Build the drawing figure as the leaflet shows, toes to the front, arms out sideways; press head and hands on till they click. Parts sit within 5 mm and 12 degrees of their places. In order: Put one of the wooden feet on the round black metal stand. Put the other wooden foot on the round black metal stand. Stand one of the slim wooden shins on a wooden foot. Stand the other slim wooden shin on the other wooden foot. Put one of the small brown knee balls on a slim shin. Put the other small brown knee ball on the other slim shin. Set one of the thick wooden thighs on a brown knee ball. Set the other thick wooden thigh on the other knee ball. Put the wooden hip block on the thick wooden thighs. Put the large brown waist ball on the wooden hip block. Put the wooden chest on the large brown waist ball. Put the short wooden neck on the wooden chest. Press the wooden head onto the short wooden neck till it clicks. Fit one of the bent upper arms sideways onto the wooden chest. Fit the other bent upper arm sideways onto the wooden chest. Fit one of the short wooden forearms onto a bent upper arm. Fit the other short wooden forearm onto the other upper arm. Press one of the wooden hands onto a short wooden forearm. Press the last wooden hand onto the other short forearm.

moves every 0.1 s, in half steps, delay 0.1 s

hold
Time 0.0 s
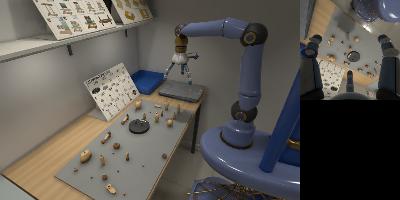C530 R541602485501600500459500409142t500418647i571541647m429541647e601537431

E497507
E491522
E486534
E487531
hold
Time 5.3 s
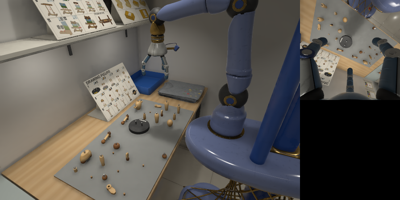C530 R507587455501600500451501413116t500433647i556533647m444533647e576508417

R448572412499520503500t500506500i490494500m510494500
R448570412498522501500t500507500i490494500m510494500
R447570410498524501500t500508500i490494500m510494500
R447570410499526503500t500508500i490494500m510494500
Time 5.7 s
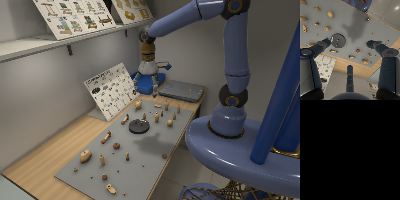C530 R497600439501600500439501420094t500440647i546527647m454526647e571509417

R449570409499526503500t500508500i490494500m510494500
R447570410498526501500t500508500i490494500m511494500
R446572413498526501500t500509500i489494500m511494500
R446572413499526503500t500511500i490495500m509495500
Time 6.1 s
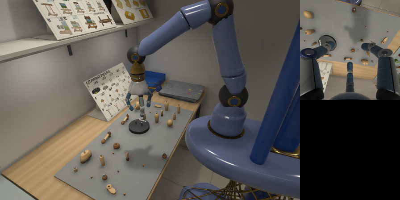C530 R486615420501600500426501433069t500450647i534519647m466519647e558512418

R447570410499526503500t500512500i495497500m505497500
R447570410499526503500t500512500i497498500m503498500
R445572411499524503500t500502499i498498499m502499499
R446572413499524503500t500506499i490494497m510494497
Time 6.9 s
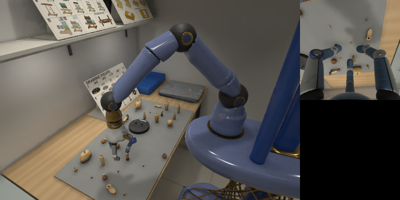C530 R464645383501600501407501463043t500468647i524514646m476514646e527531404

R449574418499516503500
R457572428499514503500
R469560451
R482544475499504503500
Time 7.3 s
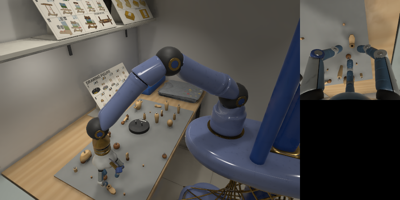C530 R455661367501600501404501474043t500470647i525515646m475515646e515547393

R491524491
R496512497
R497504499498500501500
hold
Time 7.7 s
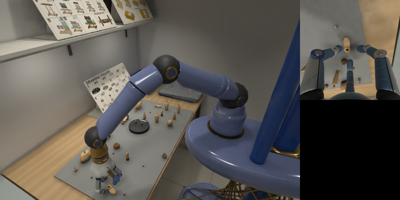C530 R453665365500600501403500475043t500470647i525515646m475515646e513553390

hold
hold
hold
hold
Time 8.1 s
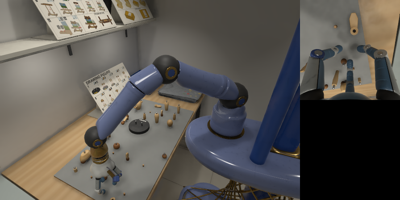C530 R453665365500600500403500475043t500470647i525515646m475515646e512553390

hold
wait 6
R507482492
R514466479500498500500
R528474455500494500500
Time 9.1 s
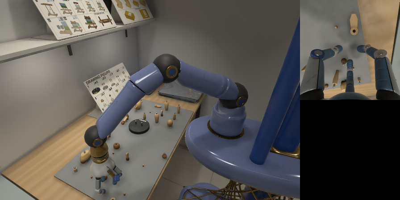C530 R454662363500600500403500474043t500470647i525515646m475515646e514551390

R536494440500490500500
R528514451500492500500
R515522474500494500500
R505518493
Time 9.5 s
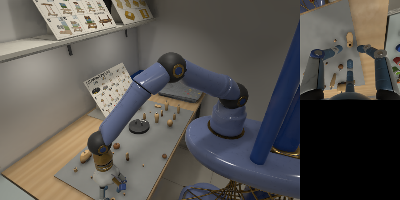C530 R459663353500600500405500469043t500470647i525515646m475515646e516550385

R501510497
hold
hold
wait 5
R503518501t500505500i496498500m504498500
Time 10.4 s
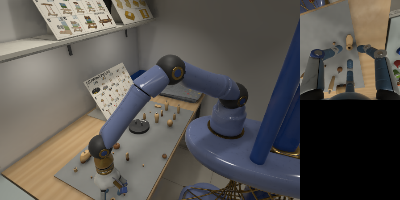C530 R460665353500600500405500468043t500470647i525515646m475515646e516552384

R504536503t500511500i491495500m509495500
R502542504t500512500i491495500m509494500
R501538502t500511500i490494500m510494500
R501528502t500503499i496498499m504498499
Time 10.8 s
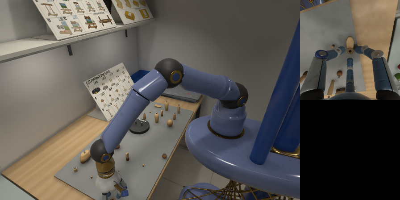C530 R460671353500600500405500468026t500479647i519511646m481511646e514555384

R500518500t500501500i499500500m501500500
R500510500t500504499i496496498m503498499
Rt500509497i491492496m508495497
Rt500512494i486489492m513493493
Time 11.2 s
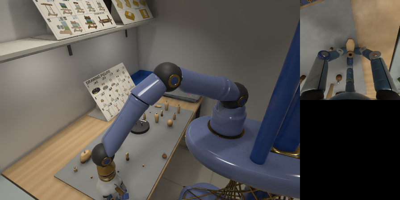C530 R460674353500600500405500468020t500482647i516511647m485509646e513557383

hold
Rt500512495m511495494
Ri488490493m510495495
R500502500i488489493
R499490498
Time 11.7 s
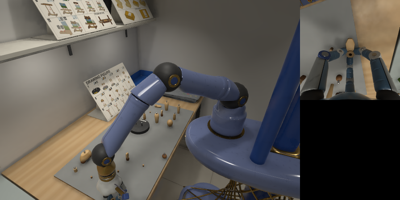C530 R460674353500600500405500468016t500484646i515510646m487507645e513557383

R498474501
R501452511
R505440527500498500500
R508436562500486500500
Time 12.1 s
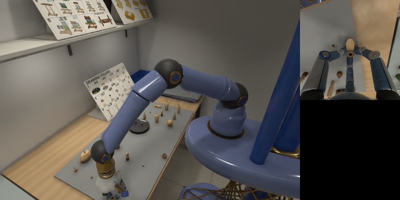C530 R460668355500600500405500468016t500484646i515510646m487507645e515551386

R510440599500472500500i488488492
R513452622502460499500
R516464630502452499500
R516478630502446499500
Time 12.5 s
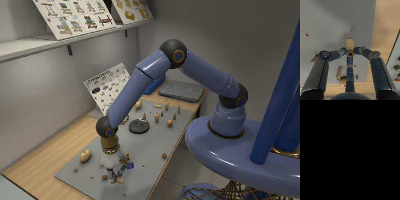C530 R463657372499600500412499452016t500484647i515509646m488507645e519541397

R516486635502442499500
R516494635502438499500i488488492m508496496
R516498635502436499500
R516500635502434499500
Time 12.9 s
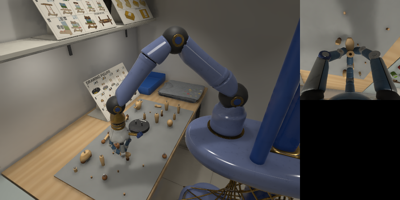C530 R467654403499600500444499417016t500484647i516509646m488507645e524534421

R516500635502432499500
R516500635502432499500
R516500632502434499500
R516498632503436501500
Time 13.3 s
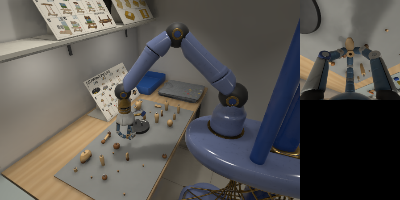C530 R470654428500600500484500401016t500484647i516509646m488507645e528534435

R517500634503438501500
R517500634502442499500m507496497
R516500635502448499500
R516508630503454501500
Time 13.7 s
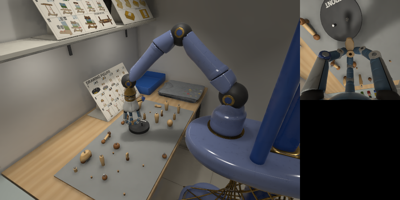C530 R474654459500600500533500406016t500484647i516509646m488507645e537539457

R516516619503462501500
R511524583500476500500
R507528546500488500500i487488492m506496497
R501522520
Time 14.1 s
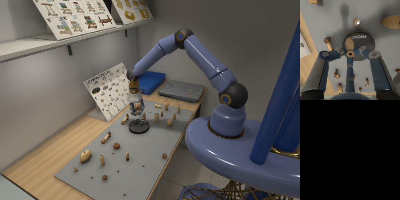C530 R476657479500600500553500415016t500484647i516509646m488507646e540545466

R499512507503498501500
hold
hold
Rt501512494m505497497
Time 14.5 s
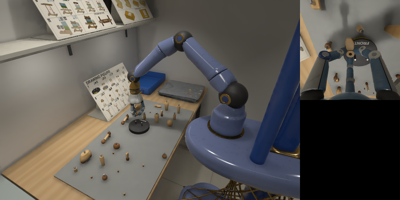C530 R476660482500600500556500417016t500483647i516509646m488507646e539547467

hold
hold
hold
hold
R500484500
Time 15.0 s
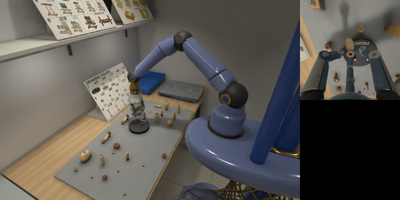C530 R476660482500600500555501417016t500484646i516509646m488507645e539547467

R502468499
R502456495
R499458485t501512494i487487491m504497498
R497488461
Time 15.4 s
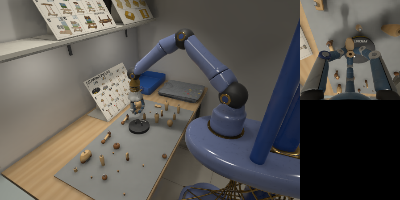C530 R477653481500600501555501417016t500484646i516509646m488507645e542543465

R496524441
R495538453
R498534479
R500522496
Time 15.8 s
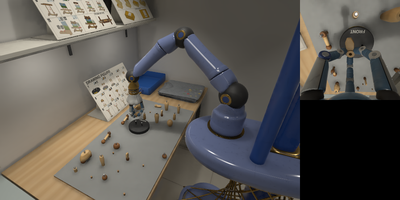C530 R476657472500600501555501417017t500484646i516509646m487507646e539543463

R502512499
hold
hold
R500500500
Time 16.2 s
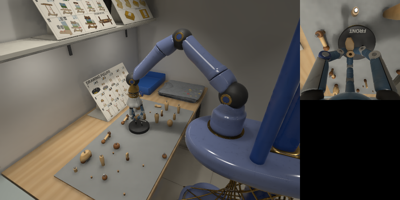C530 R476660471500600501555501417017t500484646i516509646m487507646e537544463

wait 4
R499502498500504500500
R498506496500508500500
R498510496500512500500
R498510496500510500500
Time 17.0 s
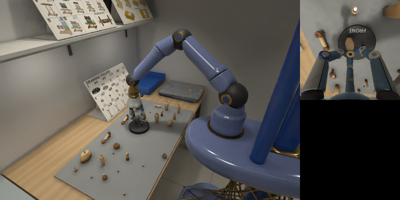C530 R476661471500600501552500415017t500484646i516509646m487507646e536545462

R500508500
R500506500
R500506500
R500508500
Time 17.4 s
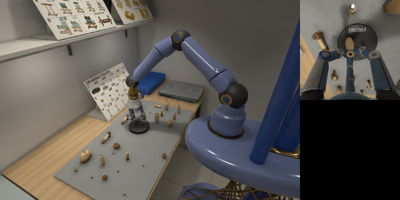C530 R475662471500600500549500413017t500484646i516509646m487507646e536545462

R500510500
R500512500
R500512500
R500510500
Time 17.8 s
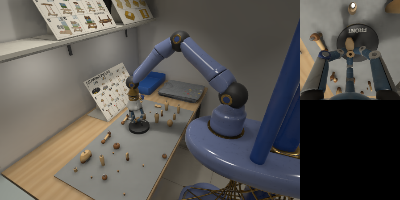C530 R476665471500600500549500413016t500484646i516509646m487507646e535547463

R500510500
R500510500
R500510500t501512494m504498498
R500510500
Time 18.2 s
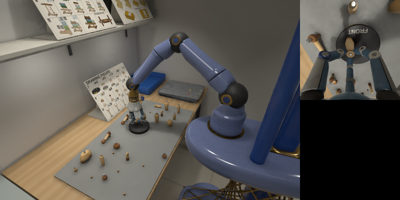C530 R476667471500600500549500413016t500484646i516509646m487507646e534548463

R500510500
R500510500
R500510500
R500508500
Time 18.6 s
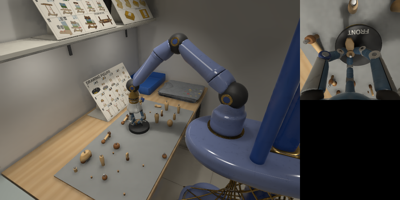C530 R476669471500600500549500413016t500484646i516509646m487507646e533549463

hold
hold
R500500500
hold
hold
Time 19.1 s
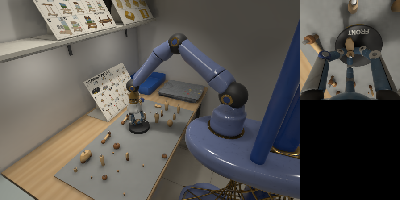C530 R475669471500600501549500413016t500484646i516509646m487507646e533549463

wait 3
Rt501506497i493493496m502499499
R500498500t500501500i499500500m501500500
R500496500t500499500i501500500m499500500
R500496500t500499500i501500500m498501500
R500496500t500498500i501500500m498501500
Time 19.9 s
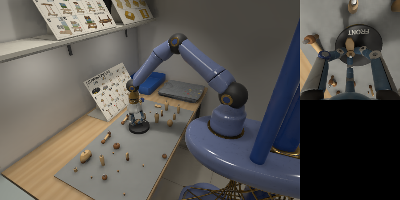C530 R475669471500600501549500413019t500483647i517510647m487507646e533549463

R500494500t500498500i502501500m497502500
R500486500t500491499i508504499m491505500
R500474500t500490500i509505500m490506501
R501458502t500492500i506504500
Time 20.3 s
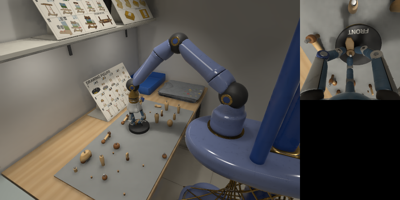C530 R475667471500600501549501413031t500476646i522512646m481511646e534547463

R506444506500504500500m495503500
R520440533500520500500
R539446563498538501500m499501500
R551470586498554501500
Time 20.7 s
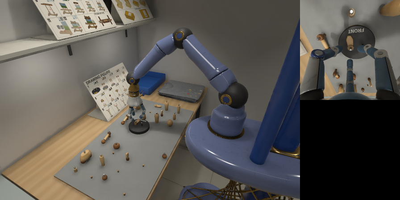C530 R478656475499600501541501409043t500471647i526515646m474515646e542540463

R556494592497566499500
R554510591499572498500
R552514588499574498500
R550514584500574500500
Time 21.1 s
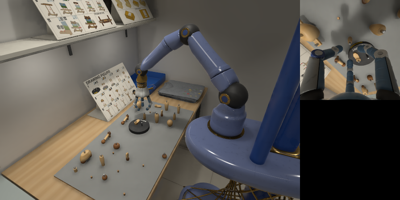C530 R490655494500600500493500400044t500470647i526515646m474515647e547541467

R549514583500574500500
R551516586500572500500
R553518590500570500500
R554522591500566500500
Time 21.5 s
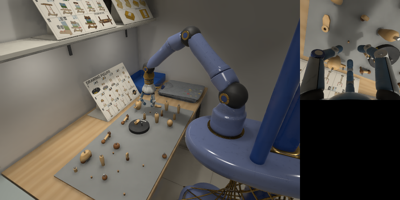C530 R499657509500600500449500414044t500470647i526515646m474515647e549543471

R550526584500556500500
R537530560502536499500
R521528534502518499500
R509520513
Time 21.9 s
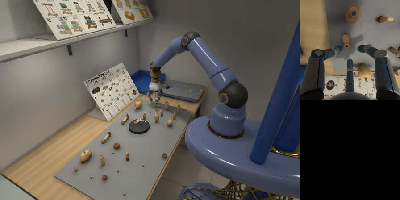C530 R509663526500600499419500441044t500470647i526515646m474515647e551551478

R503510505503502501500
hold
R500500500
R500498500500500500500
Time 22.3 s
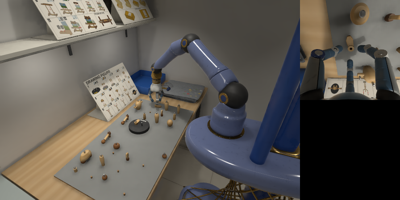C530 R510666528500600500417500444044t500470647i526515646m474515647e551553479

hold
R500500500
hold
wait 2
R497516499500498500500t500503500i498499500m502499500
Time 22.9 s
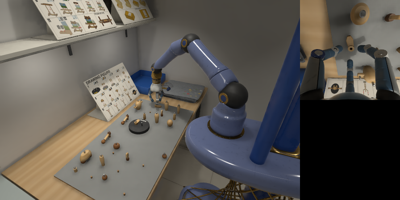C530 R510666528500600500417500444044t500470647i526515646m474515647e551553479

R496532497t500508500i493496500m507496500
R496540497t500512500i490494500m510494500
R499536498t500512500i490494500m510494500
R499528498t500501499i498499499m502499499
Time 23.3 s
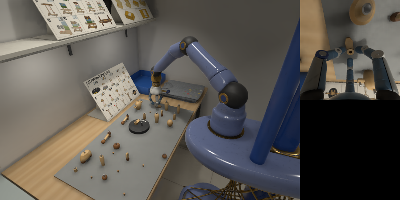C530 R509672528500600500418500443026t500480647i519511647m481511647e550556480

R499516498t500504498i494496497m506496497
R499508498t500506497i493495496m507496496
Rt500507498i492495497m508496497
Rt500508497i492494497
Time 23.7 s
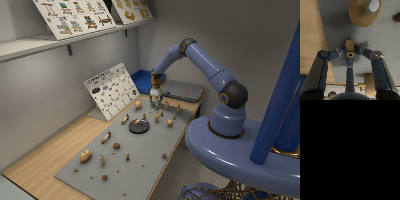C530 R510674528500600500418500443019t500482646i516510645m486508645e549558481

Rt500508497i491493496m507497497
Rt500508496i491492495
Rt500509496i490492495m506497497
R499502498
R499490498
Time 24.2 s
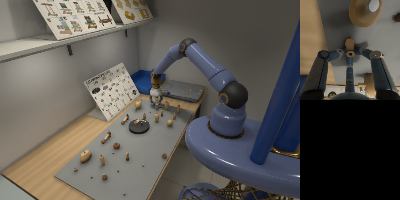C530 R509675528500600500418500443016t500483645i515509645m489506644e549559481

R499474498
R496452488t500507497i491492495m505499498
R490442473500494500500
R475440441500474500500t500508497i491491495
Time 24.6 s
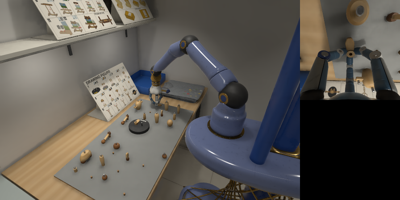C530 R508666525500600501419500442016t500484645i516510646m489506644e550552478

R465446410500450500500i490490494m506498497
R458454393500432500500
R458464393499424498500t500509496i490489494m507498497
R460474396499420498500
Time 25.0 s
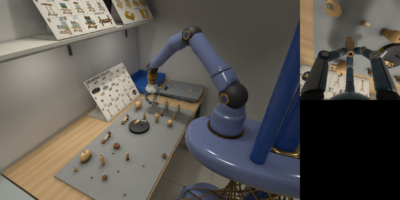C530 R501657508499600501445500416015t500484646i516509646m489506644e550542471

R461482398499418498500
R461488398499420498500
R458494397500422500500
R458504393500426500500
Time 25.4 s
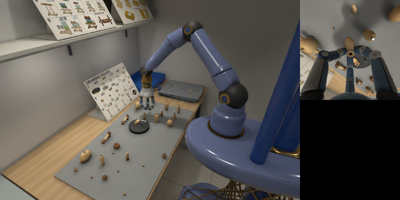C530 R493654486500600501501501400015t500484646i516509646m490506644e549536464

R459514395500436500500
R470524423500458500500
R484528458497478499500t501508496i491490494m503499498
R493522483t501509496i489490493m504498498
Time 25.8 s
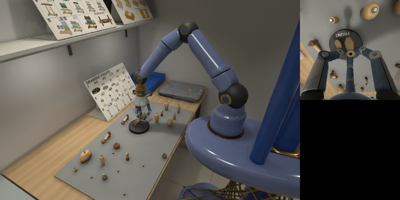C530 R486657468500600501540501408015t500484646i516509646m490506644e543536459

R497512495498498501500t501506497i492492495m500501500
R499504498
hold
Rm501500500
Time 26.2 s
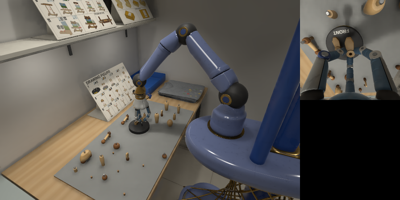C530 R485660466500600500542500409016t500483646i516509646m488507644e541538460

hold
hold
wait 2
R499502498500498500500
R499506498500496500500
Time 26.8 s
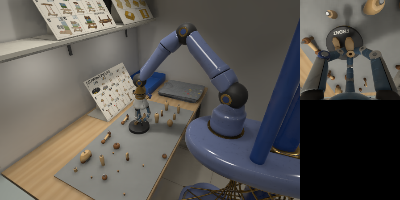C530 R485660467500600500542500409016t500483646i516509646m488507645e541538460

R498510496500494500500
R498510496
R499508498502498499500
R500508500
